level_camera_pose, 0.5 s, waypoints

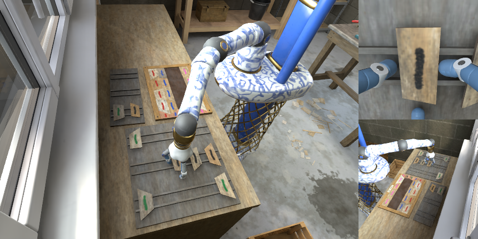R 69 765 422, 0 100 0, 97 0 -26, 66, tips 0 -36 147, 31 17 146, -45 26 147. Base. Camera 781, 7 76 65, 100 -10 0
R517691356500600500597500474066t500500500i500500500m500500500 B500500500

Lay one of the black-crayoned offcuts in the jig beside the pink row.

R517691356500600500597500474061t500504499i497499501
